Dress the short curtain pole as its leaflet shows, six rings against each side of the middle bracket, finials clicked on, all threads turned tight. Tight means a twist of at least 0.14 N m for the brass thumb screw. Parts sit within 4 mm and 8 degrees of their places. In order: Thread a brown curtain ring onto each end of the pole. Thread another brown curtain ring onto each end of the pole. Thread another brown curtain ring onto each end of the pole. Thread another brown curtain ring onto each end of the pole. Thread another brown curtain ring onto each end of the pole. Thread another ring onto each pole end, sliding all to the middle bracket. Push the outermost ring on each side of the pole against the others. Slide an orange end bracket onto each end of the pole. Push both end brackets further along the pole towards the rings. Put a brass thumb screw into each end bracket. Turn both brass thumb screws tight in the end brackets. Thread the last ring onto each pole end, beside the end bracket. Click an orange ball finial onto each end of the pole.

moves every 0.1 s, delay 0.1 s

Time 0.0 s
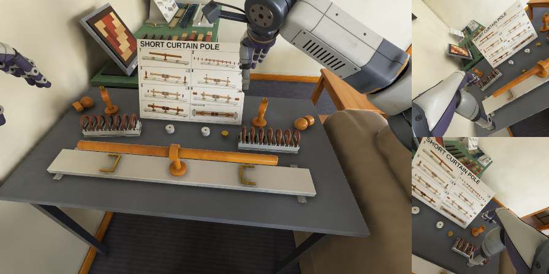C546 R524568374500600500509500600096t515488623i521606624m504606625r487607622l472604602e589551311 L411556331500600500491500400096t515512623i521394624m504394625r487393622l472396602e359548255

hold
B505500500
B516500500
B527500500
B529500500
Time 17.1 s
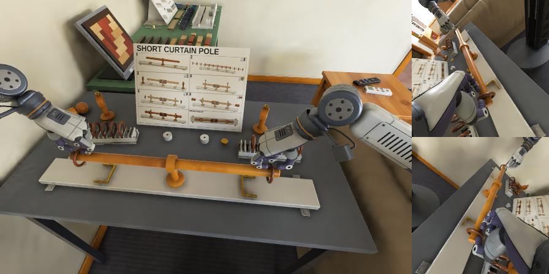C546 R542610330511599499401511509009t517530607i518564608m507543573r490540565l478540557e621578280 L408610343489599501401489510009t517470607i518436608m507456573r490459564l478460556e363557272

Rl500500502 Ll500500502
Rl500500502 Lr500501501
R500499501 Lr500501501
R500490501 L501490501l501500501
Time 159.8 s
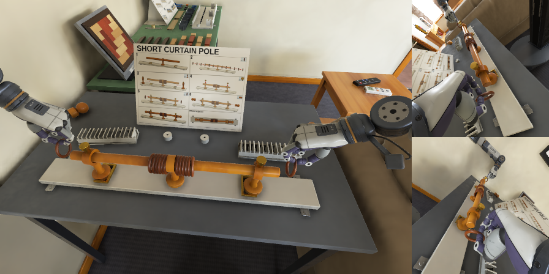C546 R555608331477597504404476516000t518536606i519553608m506545562r490542556l478542551e635554263 L395608346491600501400491503000t518463606i519446608m506455563r490458556l478458551e364558273

R500503497
R500501501 L500501501
hold
hold
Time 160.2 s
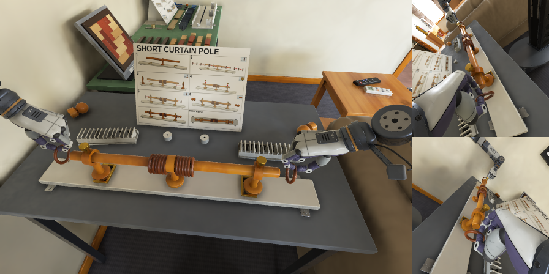C546 R555609328476597504404476516000t518536606i519553608m506545562r490542556l478542551e636554260 L395609344493600500400493503000t518463606i519446608m506455563r490458556l478458551e362557269

hold
hold
hold
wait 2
R498500500501500502500 L502500500500500496500
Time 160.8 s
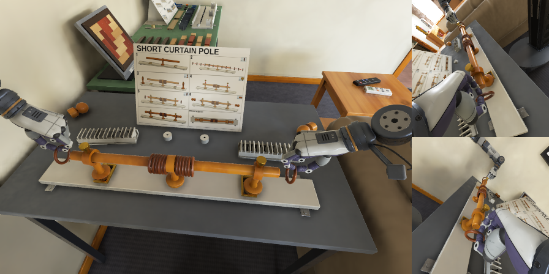C546 R555609328476597504404476516000t518536606i519553608m506545562r490542556l478542551e636554260 L395609344493600500400493503000t518463606i519446608m506455563r490458556l478458551e362557269

R496500501501501504500 L505500500500500491500
R494500501501501505500 L506500500500499488500
R493500501501501506500 L506500499500499488500
R493500501501500506500 L506500499500499489500
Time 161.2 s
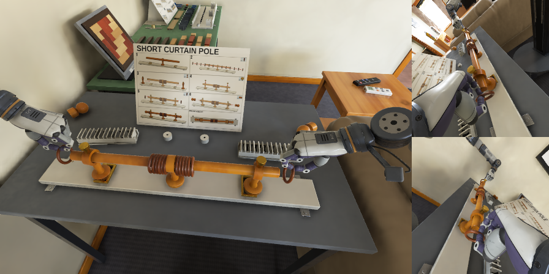C546 R553609329472596505406471517000t518536606i519553608m506545562r490542556l478542551e636555260 L397609344504600500400504502000t518463606i519446608m506455563r490458556l478458551e362558269

R493500501501501506500 L507500499500499488500
R493500501501501506500 L507500500500499488500
R493500501501501506500 L506500500500500488500
R493500500501500505500 L506500499500500489500
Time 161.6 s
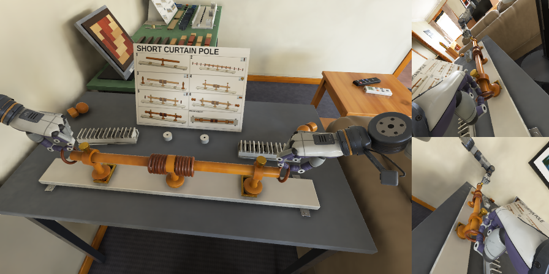C546 R550609329463593507409463517000t518536606i519553608m506545562r490542556l478542551e636558260 L400609344521598500402521501000t518463606i519446608m506455563r490458556l478458551e362559268

R494500501501500505500 L506500499500500490500
R495500500501500504500 L505500500500499491500
R496500500501501504500 L504500500500499493500
R496500500501501503500 L503500500500500494500
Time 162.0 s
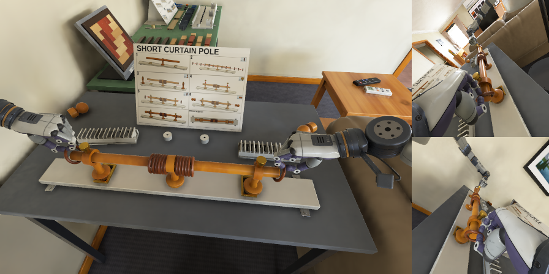C546 R547609329458591508411458517000t518536606i519553608m506545562r490542556l478542551e635559260 L403609344533594501406533501000t518463606i519446608m506455563r490458556l478458551e362560268

R497501500501501503500 L503501499500500494500
R497501501500500503500 L503501499500500494500
R497500501500500503500 L503500500500499494500
R496500500500500503500 L503500500499499494500
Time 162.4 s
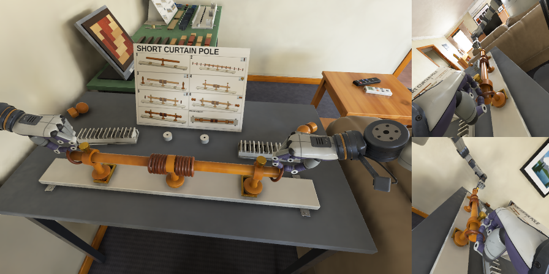C546 R546609330455589509413454517000t518536606i519553608m506545562r490542556l478542551e635560260 L404609343539592501408539501000t518463606i519446608m506455563r490458556l478458551e362560268

R496500500501500503500 L503500500499500494500
R496500500501500503500 L503500499500500494500
R497500501501501503500 L503500500500500494500
R497500500501501503500 L504500500500499494500
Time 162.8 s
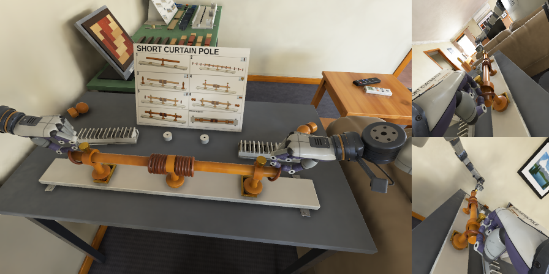C546 R544609330452587510415451517000t518536606i519553608m506545562r490542556l478542551e635562260 L406609343547588501412547500000t518463606i519446608m506455563r490458556l478458551e362561268

R497500500t501505497i501496498r500501500 L504500500500500495500t501496498i501504498r500499500
R498500500500500502500t500502499i500499499r500501500 L502500499500500497500t500499499i500502499
Rt500499500i500501500r500499500 Lt500501500i500499500r500501500
Rt500496501i500503500r500499500 Lt500503501i500497500r500501500
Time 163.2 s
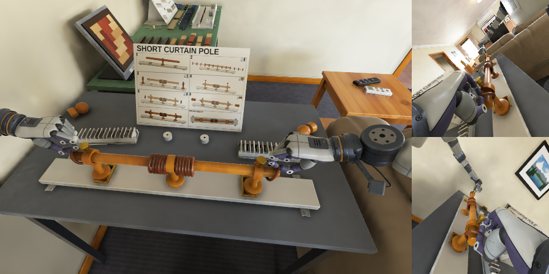C546 R544609330449586511416448518000t518535606i519554608m506545562r490543556l478542551e635563260 L407609343551586501414551499000t518464606i519446608m506455563r490457556l478458551e363562269

Rt500495500i499504499 Lt500505501i499495500
Rt500496500 Lt500504500i499495500m500500501
Rt500501500i499505500m500499504r500500503l500499503 Lt500501500i499496500m500501503r500501502l500501501
Rt500502500m500498507r500499503
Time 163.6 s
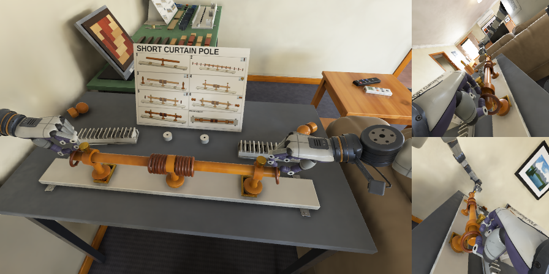C546 R543609330449585511416448518006t518531606i518558607m506545562r490542556l478542551e635563260 L407609343551586501414551499005t518468606i518441608m506455563r490458556l478458551e363562269

Rm500498508r500499507l501498506 Lm500501505r500500504l500501503
Rm500500507l500499503 Lm500500504l500500503
Rl500500503 Lr500500503
Rm500500502r500500502l500500502
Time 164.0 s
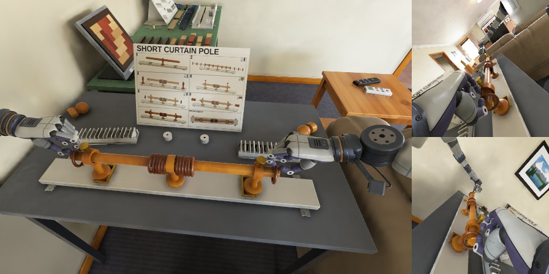C546 R543609330449586511416448518005t518533606i518561608m506543571r490541563l478540556e635563260 L407609343551586500414551499005t518467606i518439608m506457568r490459560l478459554e363562269

Rm500500502r500500502 Ll501500501
Rr500500502
Rl501500501
Ll500501501
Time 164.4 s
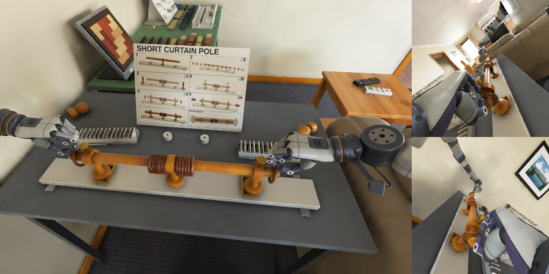C546 R543609330449586511416448518005t518533606i518561608m506543574r490541565l478540558e635563260 L407609343551586501414551499005t518467606i518439608m506456569r490459561l479459555e363562269

R501495500500500499500 L500495500
R503485499500501498500l500499501 L498485500500499501500
R505481499499502495500t500498500i500502500 L495481500500498504500t500502500i500498500m500500502r500500502l500500502
R507485498497504492500 L493485500499496508500m500501503
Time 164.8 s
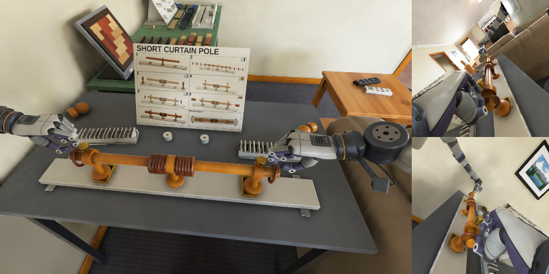C546 R545605330452587511415450519005t518533606i518562608m506543574r490541566l479539559e636560258 L406605343550587501413550499005t518468606i518439608m506456569r490459562l478460556e362560267

R509493498495506487500e503480497 L490493500498494514500m500501503r500501503l501501502
R511498498493509481500e501476501 L488498501497491521500m500500502r500500502l500500502
R514499497492511476500e499473504 L485500500497489526500m500499503r500500502e497491490
R516500496491512473500 L484500500497487528500l500500501e496488487
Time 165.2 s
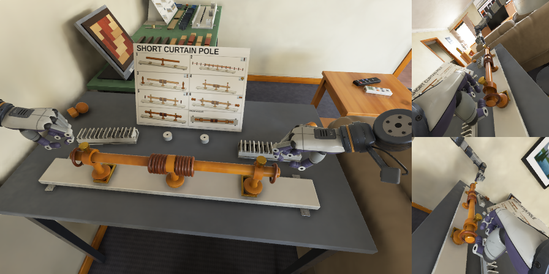C546 R549604329473596507409473531007t518531606i518563608m506543574r490541566l479539559e636552258 L401603343527596502404527488007t518469606i518437608m506457573r490459565l478461559e361557263

R515500497492513476500 L485501499497487525500
R510500499494512483500 L490500501498488517500
R505501500497511491500 L495501501499490509500
R502501500498510496500 L498501500500491504500
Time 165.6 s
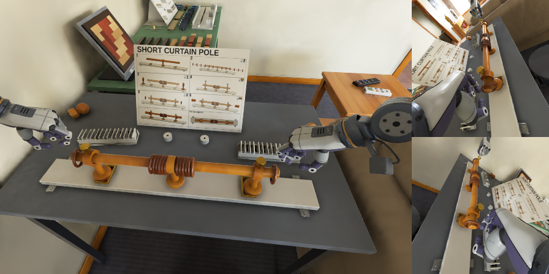C546 R555605328497600501411497545007t518531606i518563608m506543574r490541566l479539559e635547260 L396605343503600500404503473008t518469606i518437608m506456574r490459565l479461559e360555260

R501501500499510498500 L499500500500490502500
R501501500500510499500 L499501499500490501500
R500501500500509500500 L499501500500490500500
R500501500500510500500 L499502500500490500500
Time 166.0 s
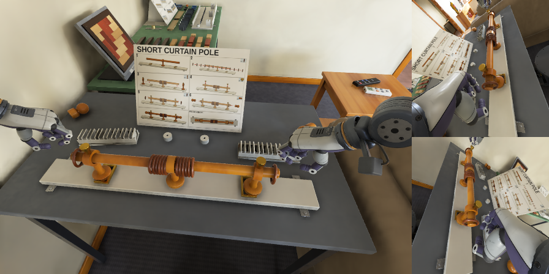C546 R555605328500600501417499556007t518531606i518563608m506543574r490541566l479539559e635546260 L395605343500600500408500461008t518469606i518437608m506456574r490459565l479461559e359553257

R500502500500510500500 L499501500500490500500e499499492
R500502500500511499500 L500501500500489500500
R501501500500510500500 L500501500500490500500
R501500500500509500500 L500501500500491500500
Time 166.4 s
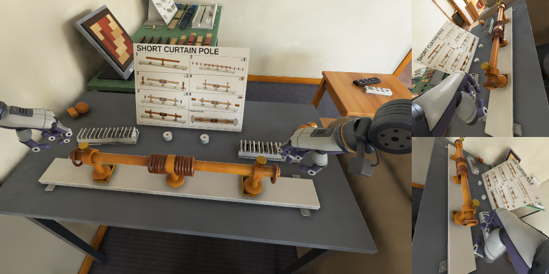C546 R555605328500600500426500567007t518531606i518563608m506543574r490541566l479539559e636545259 L395604343500600500414500449008t518469606i518437608m506456574r490459565l479461559e359551254

R501501500500510500500 L500502500500490500500
R500502500500513500500 L500502500500487500500
R500503500500517500500 L500502500500483500500e498497489
R500504499500521500500e498497504 L500503500500479500500
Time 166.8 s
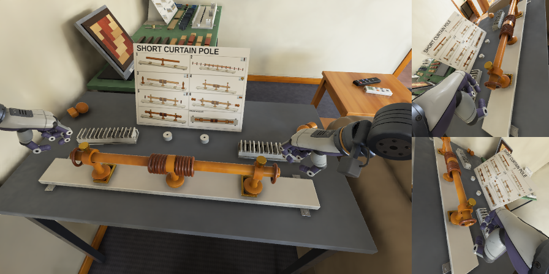C546 R555605328500600500437500577007t518531606i518563608m506543574r490541566l479539559e636545259 L395605343500600500423500436008t518469606i518437608m506456574r490459565l479461559e358550251

R500505500500525499500 L500505500500475500500
R499507500500528499500 L500508499500472500500e499495487
R498511500500531500500 L501511499500469500500e499498489
R498512500500533501500 L502511500501467500500
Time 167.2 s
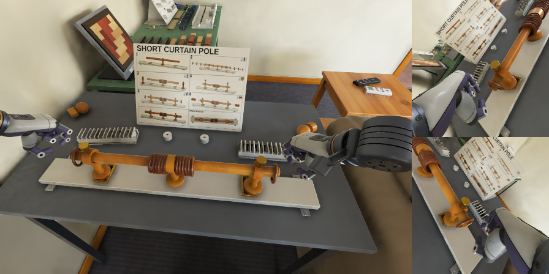C546 R555607328501600500466500594007t518531606i518563608m506543574r490541566l479539559e635545262 L395607343500600500448499415008t518469606i518437608m506456574r490459565l479461559e358547247

R497510501500530500500 L503510501501470500500
R497509501500524500500 L503509500500477500500
R496506501500517500500 L503506500500484500500
R495504500500511500500 L504504500500488500500
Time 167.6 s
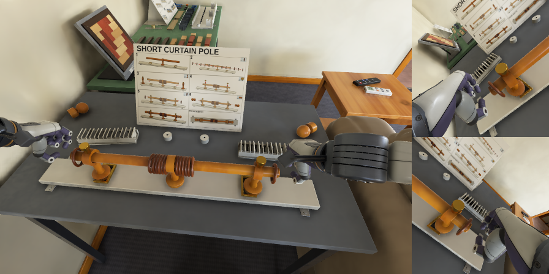C546 R554612328500600500504500600007t518531606i518563608m506543574r490541566l479539559e630547272 L396612343500600500483500401008t518469606i518437608m506456574r490459565l479461559e358548245

R492502500500507500500 L508503499500493500500
R488501501 L512501499500496500500
R485501502 L515500499
R485501502 L515500499
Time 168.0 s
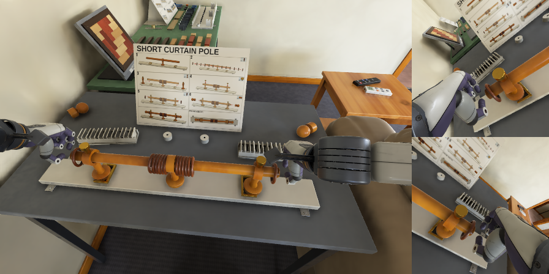C546 R550612328500600500510500599007t518531606i518563608m506543574r490541566l479539559e626547279 L400612343500600500491500400008t518469606i518437608m506456574r490459565l479461559e358548247

R487500501 L514500498
R488499501 L513500498
R487500502e489496514 L513501499
R487500502 L513501499
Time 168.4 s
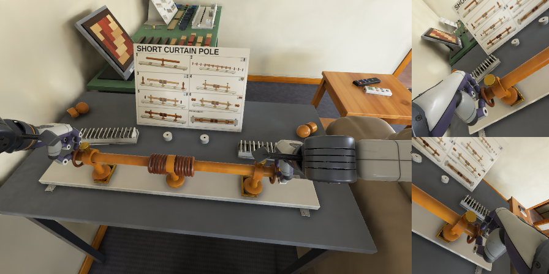C546 R546612329500600500510500599008t517531606i518563608m506543574r490541566l479539559e624547283 L404612342500600500491500400008t517469606i518437608m506456574r490459565l479461559e358549248

R490500501 L510500500
R495501501 L505500500
hold
hold
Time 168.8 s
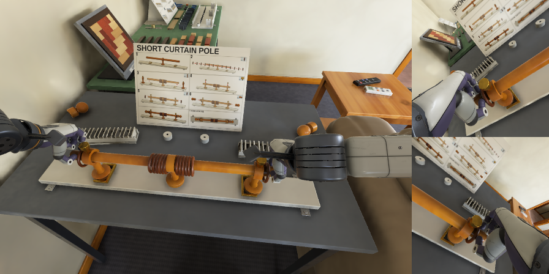C546 R543612329500600500510500599008t517531606i518563608m506543574r490541566l479539559e620546287 L408612342500600500490500400008t517469607i518437608m506456574r490459565l479461559e358550250

hold
hold
hold
hold
